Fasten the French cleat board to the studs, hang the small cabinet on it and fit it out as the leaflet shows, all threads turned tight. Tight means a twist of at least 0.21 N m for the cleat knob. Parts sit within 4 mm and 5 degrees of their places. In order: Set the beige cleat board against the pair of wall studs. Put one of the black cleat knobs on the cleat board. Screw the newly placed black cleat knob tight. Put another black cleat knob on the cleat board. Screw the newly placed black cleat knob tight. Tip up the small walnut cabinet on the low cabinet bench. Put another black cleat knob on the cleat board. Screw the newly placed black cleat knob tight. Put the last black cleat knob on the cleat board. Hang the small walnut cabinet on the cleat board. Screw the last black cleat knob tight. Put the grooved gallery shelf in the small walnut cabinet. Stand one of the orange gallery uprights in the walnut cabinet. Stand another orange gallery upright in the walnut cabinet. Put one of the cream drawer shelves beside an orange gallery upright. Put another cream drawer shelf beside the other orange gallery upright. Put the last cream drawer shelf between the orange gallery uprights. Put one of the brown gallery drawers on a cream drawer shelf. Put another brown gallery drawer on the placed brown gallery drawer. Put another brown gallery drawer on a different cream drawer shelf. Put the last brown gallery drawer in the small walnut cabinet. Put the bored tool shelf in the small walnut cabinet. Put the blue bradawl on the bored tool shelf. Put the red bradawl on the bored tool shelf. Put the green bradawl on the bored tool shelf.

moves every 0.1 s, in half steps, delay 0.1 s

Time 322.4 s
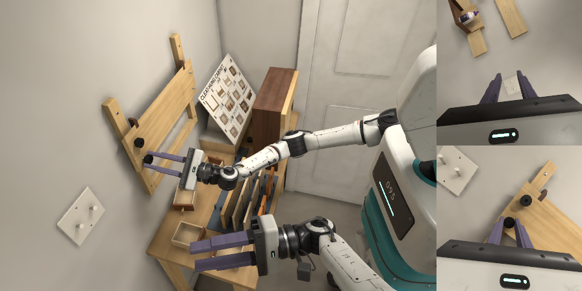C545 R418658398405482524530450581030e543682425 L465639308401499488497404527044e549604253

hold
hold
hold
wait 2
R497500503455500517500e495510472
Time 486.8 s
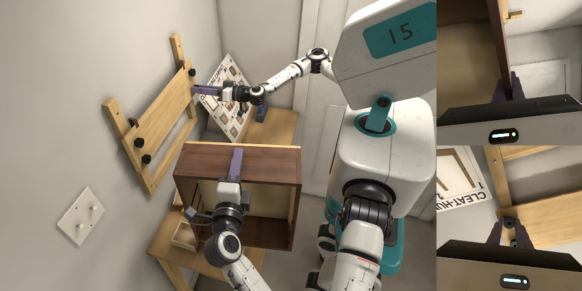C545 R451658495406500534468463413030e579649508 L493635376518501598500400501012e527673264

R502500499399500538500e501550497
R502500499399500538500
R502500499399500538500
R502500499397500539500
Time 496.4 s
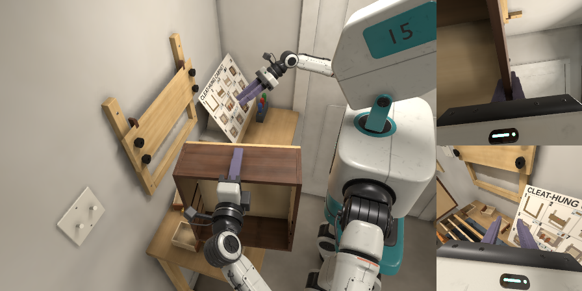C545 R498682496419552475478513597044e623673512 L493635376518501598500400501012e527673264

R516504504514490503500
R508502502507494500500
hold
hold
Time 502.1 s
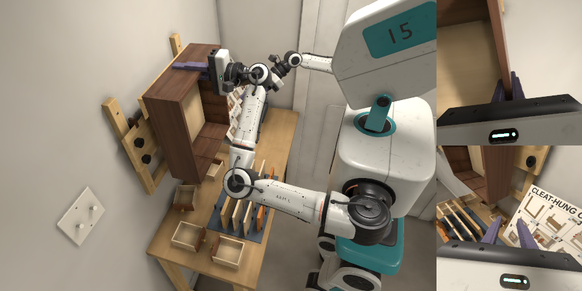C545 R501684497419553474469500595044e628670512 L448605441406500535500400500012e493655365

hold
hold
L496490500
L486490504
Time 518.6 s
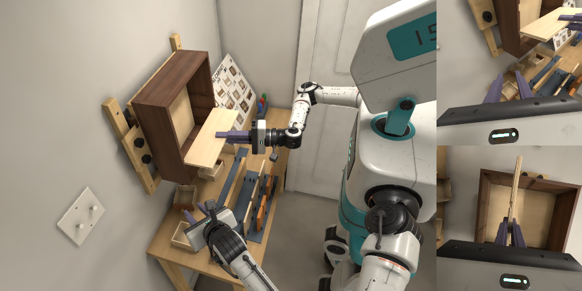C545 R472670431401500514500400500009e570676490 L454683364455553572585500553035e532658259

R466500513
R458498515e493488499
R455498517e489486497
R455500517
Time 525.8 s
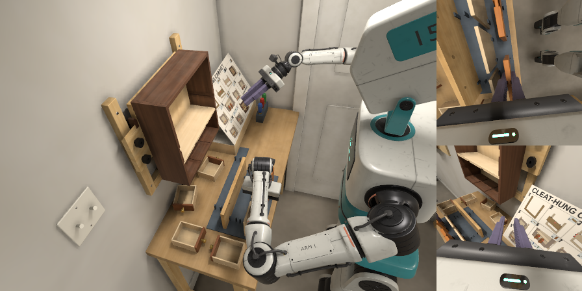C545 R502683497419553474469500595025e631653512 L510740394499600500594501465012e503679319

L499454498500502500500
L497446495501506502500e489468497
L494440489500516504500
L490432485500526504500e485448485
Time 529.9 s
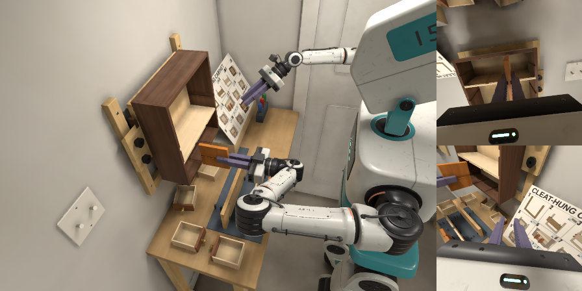C545 R502683497419553474469500595025e631653512 L473684419406501534466501406012e499653339

L488500502
L488500504
L488498504
L487498505
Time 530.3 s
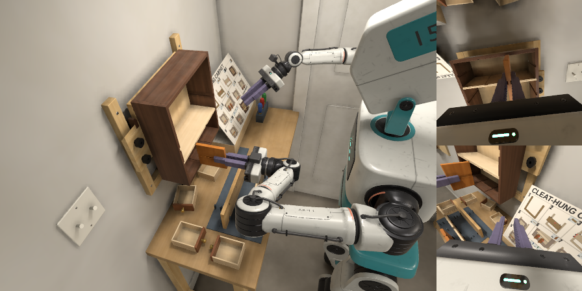C545 R502683497419553474469500595025e631653512 L470684420406501534466501406012e498653338

L485500506
L481500507
L473500509
L463500512
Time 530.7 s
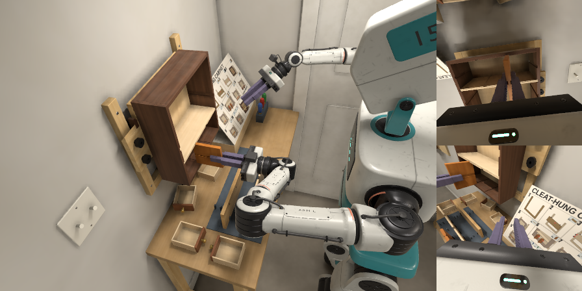C545 R502683497419553474469500595025e631653512 L466684421406500534466501406012e498652338

L458500515
L455500517
L455500517
L455500517
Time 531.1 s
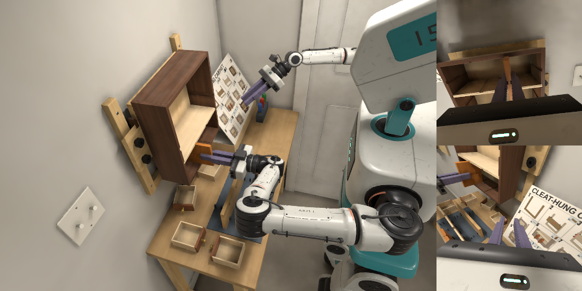C545 R502683497419553474469500595025e631653512 L457684424406500534466501406012e498652337

L457500518e501492506
L461500516
L470500511
L477500507
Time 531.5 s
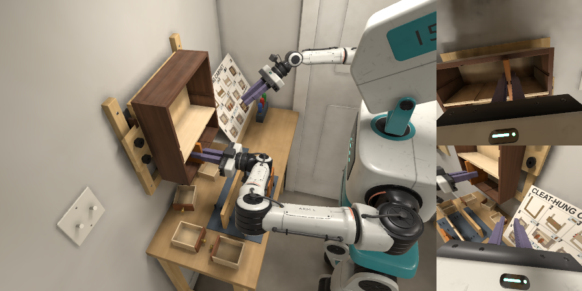C545 R502683497419553474469500595025e631652512 L449684427406500534466500406012e498651338

L483500507
L487500505
L492500502
hold
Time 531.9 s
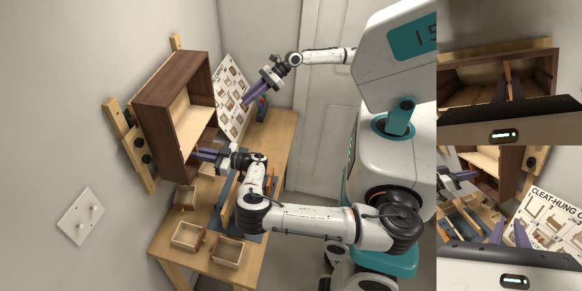C545 R502683497419553474469500595025e631652512 L445684429406500534466501406012e499652339

hold
hold
hold
L496500502500500500516
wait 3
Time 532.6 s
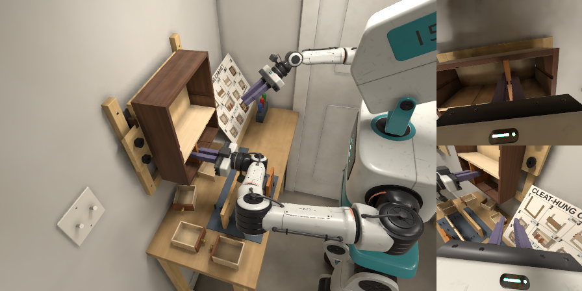C545 R502683497419553474469500595025e631652512 L445684429406500534466501406012e499652339

hold
hold
L504500498
L509500495
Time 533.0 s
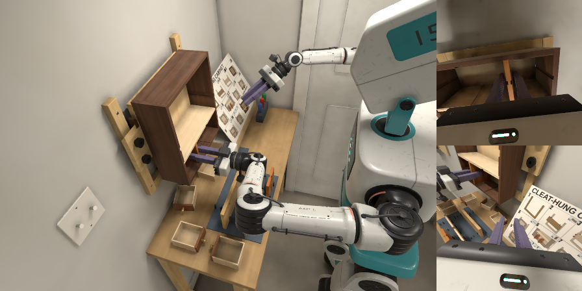C545 R502683497419553474469500595025e631652512 L444684429406500534466501406028e499652339

R504504495504498498503 L520500492
R511510486507496496500 L534500487
R519520472513492495500 L544500484502500499500
R531532455522488491500 L549500481505500497500
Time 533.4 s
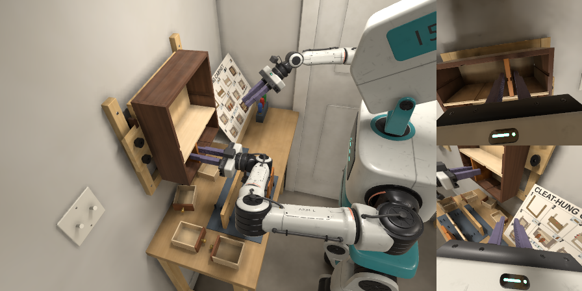C545 R503684495420554474467498595025e632652512 L449684427406500535466501406028e498652338

R540544439529482487500 L544498481512500494500
R544552423534476483500 L532496483520502487500
R542560415535474477500 L519494484531504482500e496502471
R534564413536472474500 L511494486540506477500
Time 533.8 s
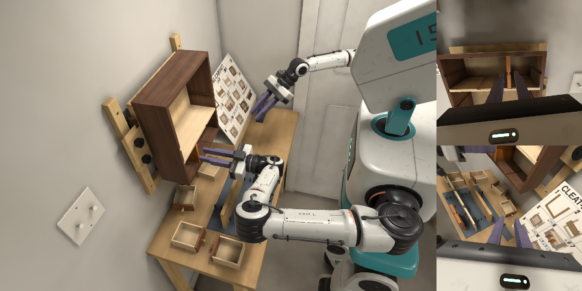C545 R512695480431569477452481586028e632652512 L458684423407503536465514408028e498653335

R529564413534470474500e425504507 L504494487544506473500
R524562411531470473500e407506503 L503494487545506470500
R518560409529470469500e383508495 L503494485545504470500
R515562407527470466500e362514481 L503496485542504469500
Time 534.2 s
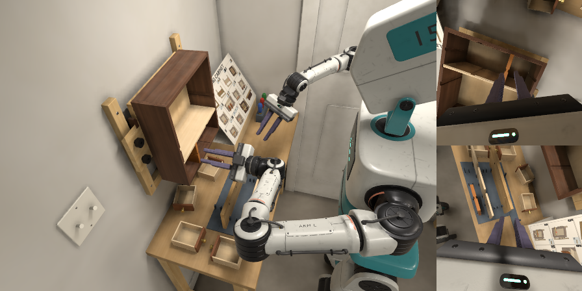C545 R518709461451586483430473567028e617654513 L460682420410509542468551420028e497655325

R511560409526472464500e351510465 L502498483542504467500
R513556408523472461500 L502496481543502466500
R513546412518474461500 L503496480543500466500
R511538420516478465500 L503498480541500465500
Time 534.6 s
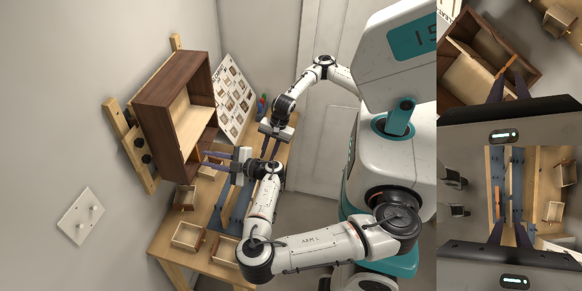C545 R521721441479598493412485545028e586656506 L460681416414517548484580442028e498659314

R508528437512484471500 L502498478541500465500
R507518458508488480500 L501500477540500464500
R504508478503494489500 L503500476539498462500e515506447
L502498474537498463500e517500451
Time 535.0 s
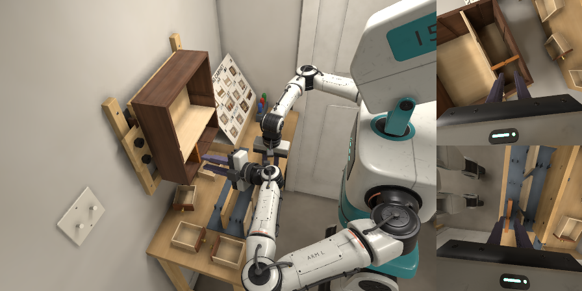C545 R522727429499600500406499534028e566657492 L461681411419524554508595470028e501663303

L501500472536498461500e520500447
R500500500 L500502470535496459500
L501502468535494459500
L499502464534494457500
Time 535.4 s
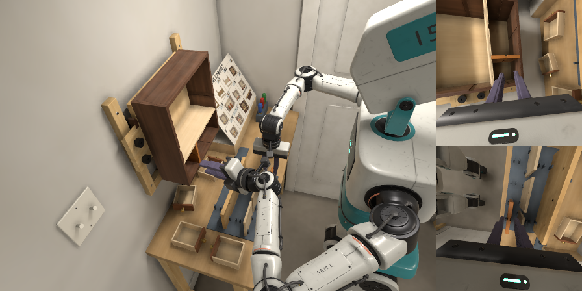C545 R523727429500600500406500534028e565658491 L461681405426532560537593497028e505663291

L498502461532494457500
L497502459532492457500
L496504457530492458500
L494506454529490456500
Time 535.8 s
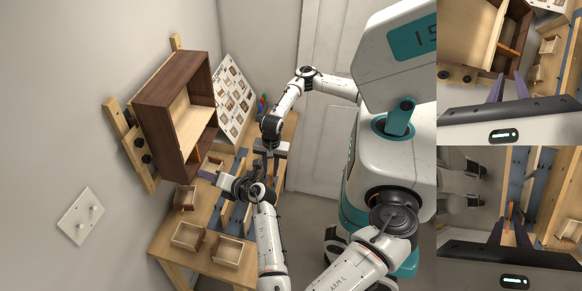C545 R523727429500600500406500534028e565658491 L461682396434539565565574521028e511662280

L492504446528490454500
L489504440525490453500
L487502435524488454500
L483502428524486454500
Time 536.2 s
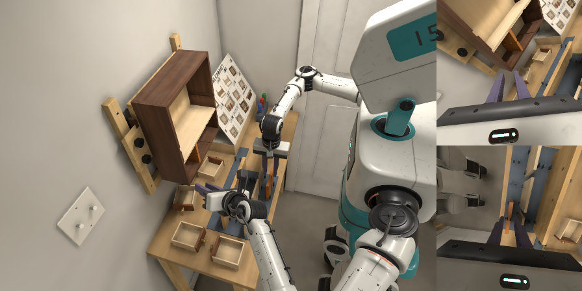C545 R523727429500600500406500534028e565658491 L459683386443546568581546537028e520658269

L482502426523486457500
L481500429518488461500
L484500443514492470500
L489500461510494479500
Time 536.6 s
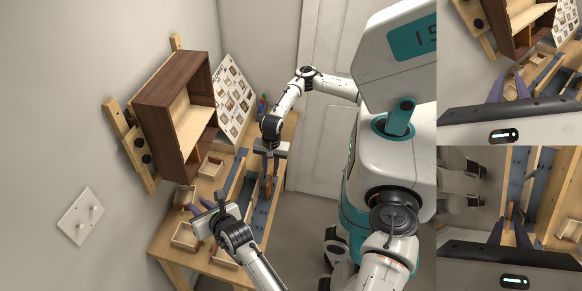C545 R523727429500600500406500534028e565658491 L455683368452552571585509551028e530654260

L493500477505496488500
hold
hold
hold
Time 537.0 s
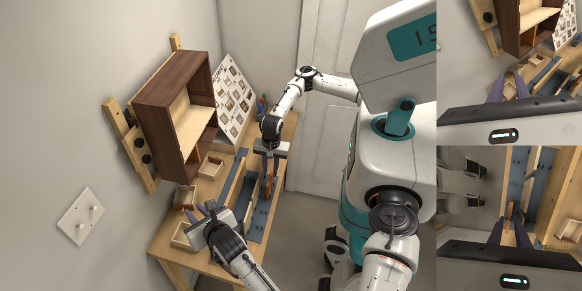C545 R523727429500600500406500534028e565658491 L453683364455553572585500553028e532653258

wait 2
R500506500
R500512500
R500522500
R500530500
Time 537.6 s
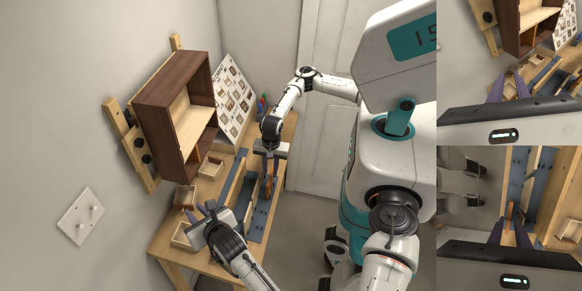C545 R522728429500600500406500534028e565658491 L453683364455553572585501553028e532653258

R502538499
R500540500
R500540500
R500534500
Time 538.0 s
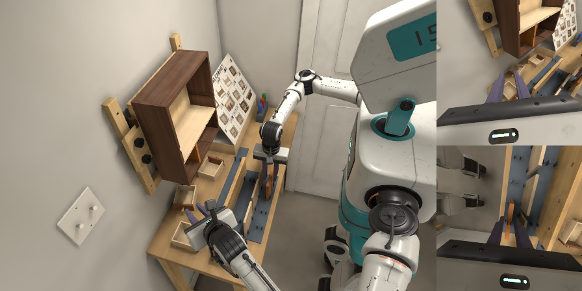C545 R523736429500600500406500534028e565662490 L453683364455553572585501553028e532653258

R500524500
R500514500500500500471
R500506500
hold
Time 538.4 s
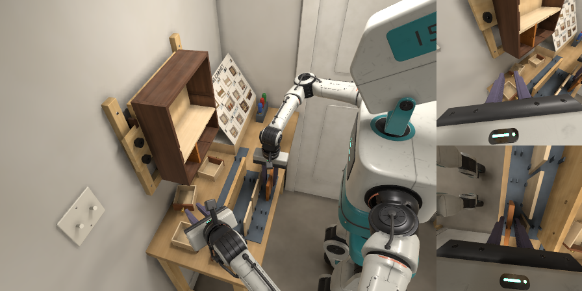C545 R522741429500600500406500534028e565665490 L453683364455553572585501553028e532653258

hold
hold
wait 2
R500494500
R500486500
